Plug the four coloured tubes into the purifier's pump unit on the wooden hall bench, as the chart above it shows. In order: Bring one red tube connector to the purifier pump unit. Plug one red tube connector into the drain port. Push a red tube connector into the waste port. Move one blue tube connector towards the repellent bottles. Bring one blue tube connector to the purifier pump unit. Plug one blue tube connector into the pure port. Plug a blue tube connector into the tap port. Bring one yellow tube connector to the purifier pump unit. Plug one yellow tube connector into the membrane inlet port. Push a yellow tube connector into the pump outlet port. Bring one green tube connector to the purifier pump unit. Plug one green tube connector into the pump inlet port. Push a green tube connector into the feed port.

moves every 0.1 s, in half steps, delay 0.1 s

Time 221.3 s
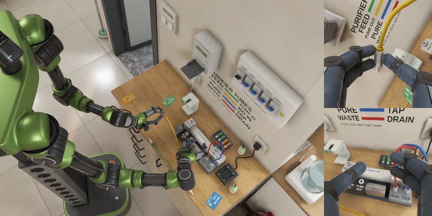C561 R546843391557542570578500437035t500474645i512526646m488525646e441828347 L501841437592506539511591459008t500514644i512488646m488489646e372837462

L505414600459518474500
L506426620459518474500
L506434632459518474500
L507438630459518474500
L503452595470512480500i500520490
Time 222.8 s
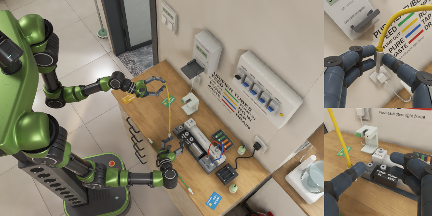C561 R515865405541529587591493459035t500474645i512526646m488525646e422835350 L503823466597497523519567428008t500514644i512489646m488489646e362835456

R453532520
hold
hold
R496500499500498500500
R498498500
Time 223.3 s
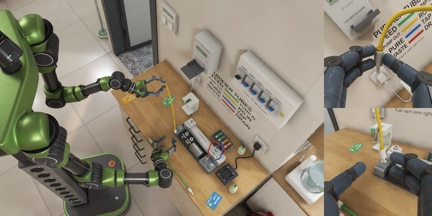C561 R509869408537526589593492464035t500474645i512525646m488525646e420835350 L503823465597497523519567428008t500514644i512489646m488489646e362835456

hold
hold
Lt500480491m500521490
hold
hold
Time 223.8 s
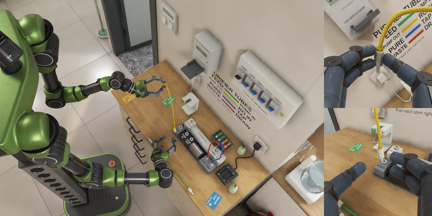C561 R509869408537526589593492464035t500474645i512525646m488525646e420835350 L503823465597497523519567428008t500514644i512489646m488489646e362835456

L496500501
hold
hold
L498498500
hold
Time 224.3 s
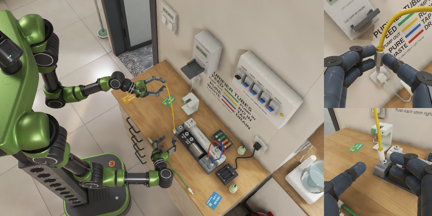C561 R509869408537526589593492464035t500474645i512525646m488525646e420835350 L503824466597497523519567428008t500514644i512489646m488489646e362835456

hold
hold
hold
hold
hold
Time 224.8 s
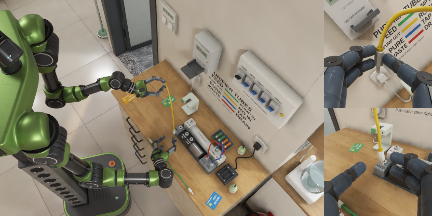C561 R509869408537526589593492464035t500474645i512525646m488525646e420835350 L503823466597497523519567428008t500514644i512489646m488489646e362835456

hold
hold
hold
hold
hold
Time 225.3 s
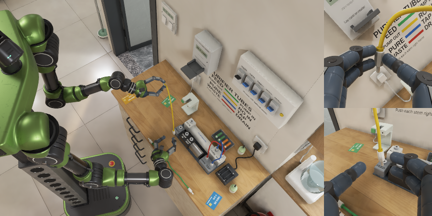C561 R509869408537526589593492464035t500474645i512525646m488525646e420835350 L503823466597497523519567428008t500514644i512489646m488489646e362835456

hold
hold
R512514528497500494500
R527528554494500487500
R533534569
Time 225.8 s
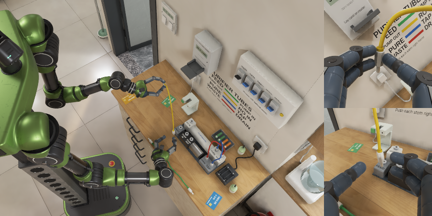C561 R511871411537526589593489464035t500474645i512525646m488525646e422835351 L503823465597497523519567428008t500515644i512489646m488490646e362835456

R529528567495500491500
R518516547
R509506525
hold
hold
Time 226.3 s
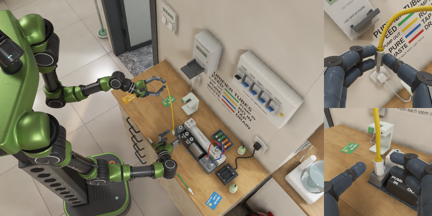C561 R515875420538527588592485464035t500474645i512525646m488525646e427834353 L503824466597497523519567428008t500515644i512489646m488490646e362835456

hold
hold
hold
hold
hold
hold
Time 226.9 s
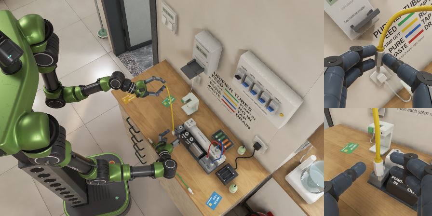C561 R515875420538527588592485464035t500474645i512525646m488525646e427834353 L503824466597497523519567428008t500515644i512489646m488490646e362835456

hold
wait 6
Rt500503500i500497500m500497500
R498498502t500504500i500496500m500496500
Rt500504500m500496500
Rt500504500i500496500m500496500
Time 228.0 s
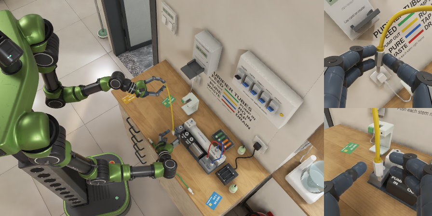C561 R515875420538527588592485464029t500476645i512523646m488523646e427834353 L503823466597497523519567428008t500515644i512489645m488490646e362835456

Rt500504500i500496500m500496500
Rt500504500i500496500m500496500
Rt500504500i500496500m500496500
Rt500504500i500496500m500496500
Rt500504500i500496500m500496500
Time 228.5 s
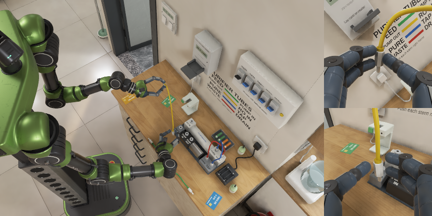C561 R515875420538527588592485464018t500482645i512518646m488517646e427834353 L503823466597497523519567428008t500515644i512489645m488490646e362835456

Rt500504500i500496500m500496500
Rt500504500i500496500m500496500
Rt500504500i500496500m500496500
Rt500499500i500496500m500501500
Rt500506497i500496498m500495498
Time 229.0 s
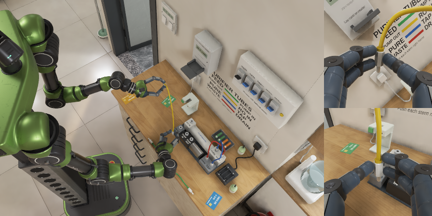C561 R515875420538527588592485464011t500486646i512513647m488514647e427834353 L503823466597497523519567428008t500515644i512490645m488490646e362835456

Rt500518491i500487494m500485494
Rt500529483i500480490m500477489
Rt500530482i500477488m500475488
hold
Rt500527484m500477488
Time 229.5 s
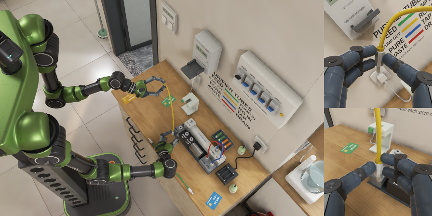C561 R515875420538527588592485464006t500489643i512512646m488512646e427834353 L503823466597497523519567428008t500515644i512490645m488490646e362835456

Rt500521489i500482492m500481491
Rt500519491i500484493m500483493
Rm500483492
hold
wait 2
R507500495502506500500 L516536484484502498500
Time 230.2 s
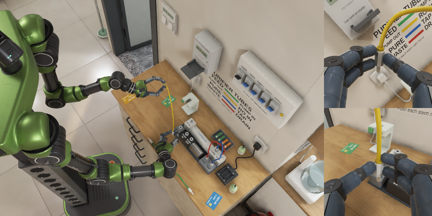C561 R515875420538527588592485464007t500489644i512512646m488513646e427834353 L503823466597497523519567428008t500515644i512490645m488490646e362835456

R515500490504514499500 L535574466471502494500
R520502485506520499500 L551606452459504492500
R523502481508522497500 L556616447453504492500
R523502481508524497500 L558620445451504491500
R523504481508524497500 L558620445450504493500
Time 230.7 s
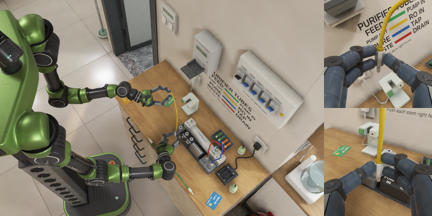C561 R519875417549523584587486453007t500489644i512512646m488513646e425834353 L512842457598498521520545413008t500515644i512490645m488490646e368836457

R523502483508524497500 L555618449452504494500
R523502483506522497500 L553616451452502494500
R524502483506522497500 L555614453454502494500
R525502481506524497500 L558612457456502494500
R525502481508524499500 L565600470464502495500
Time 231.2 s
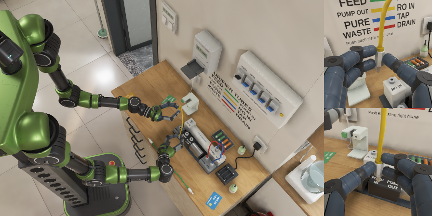C561 R525876414562518577579487439007t500489644i512512646m488513646e423835352 L524865447598500519519515403008t500515644i512490645m488490646e384837458

R523504481508524499500 L571586483472500496500
R524502483508524497500 L577570498
R523502483508524497500 L580558507
R516502486506518497500 L561538510496500501500
R509500491 L535520509
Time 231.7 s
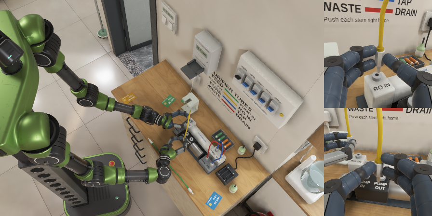C561 R530876410573513567568490427007t500489644i512512646m488513646e421835352 L539880445598500519519502402008t500515644i512490645m488490646e409832456

hold
R498498500500502500500
L498498500
hold
L500500500
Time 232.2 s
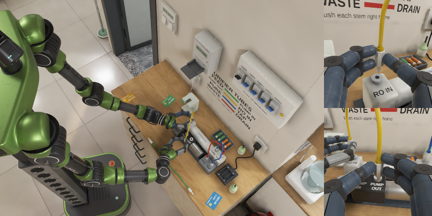C561 R531876409575512565566491426007t500489644i512512646m488513646e421835352 L541881446598501519519502402008t500515644i512490645m488490646e412831456

L500508500502500500500
L500516502504500499500
L500522502
L500524502504500499500
L498524502
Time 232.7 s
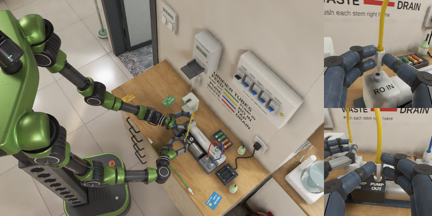C561 R531876409575513565566491426007t500489644i512512646m488513646e421835352 L542884446598500519519504402008t500515644i512490645m488490646e416829456

L498522502
L498516500
L496512499
hold
hold
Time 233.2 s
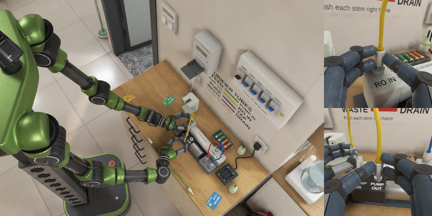C561 R531876409575512565566491426007t500489644i512512646m488513646e421835352 L542887446598499519519504402008t500515644i512490645m488490646e421827456

hold
hold
Lt500487495i500511495m500513494
Lt500498499i500502499m500502499
R498498500 L496500501t500501500i500499500m500499500
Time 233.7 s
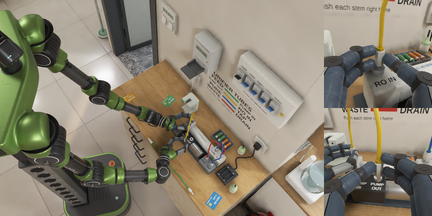C561 R531876409575512565566491426007t500489644i512512646m488513646e421835352 L542887446598499519519504402009t500516645i512489646m488490646e421827456

Lt500502500i500498500m500498500
Lt500503500i500497500m500497500
L498498500
hold
Lt500499500i500497500m500496500
L498496500500500502500t500499500i500497500m500496500
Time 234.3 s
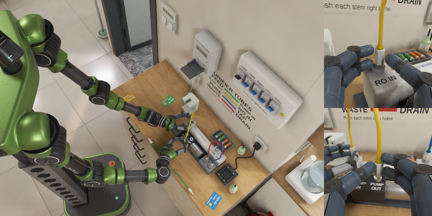C561 R531876409575513565566491426007t500489644i512512646m488513646e421835352 L542888446598500519519504402016t500519645i512485646m488486646e421827456

L500496498503500506500t500500501
L501494496505500511500i500498501
L501486494506500513500
L501482496506500513500i500499501m500499500
L498482500
